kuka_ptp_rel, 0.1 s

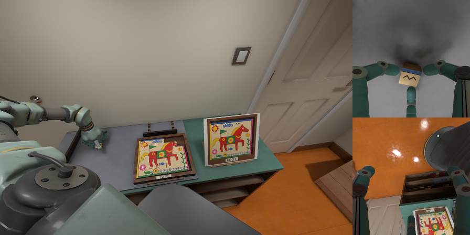R joints 115 85 -83 136 -120 142 90, 266 -382 1098, 0 0 -100, 0 100 0, 142, tips 0 -82 147, 71 41 147, -71 41 147. L joints 46 96 -87 86 -97 58 -17, 240 661 792, -1 0 -100, 98 19 0, 47, tips 0 32 132, 27 -16 133, -28 -16 132. Torso joints 377. Base. Camera 94 44 1417, 63 39 -68, 52 -85 0

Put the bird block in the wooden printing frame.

L: GRIP(26.0)
L: SET_thumb({thumb_x 0.0, thumb_y -4.0, thumb_z 0.0})
L: SET_index({index_x -4.2, index_y 2.1, index_z 0.4})
L: SET_middle({middle_x 3.3, middle_y 2.2, middle_z 0.0})
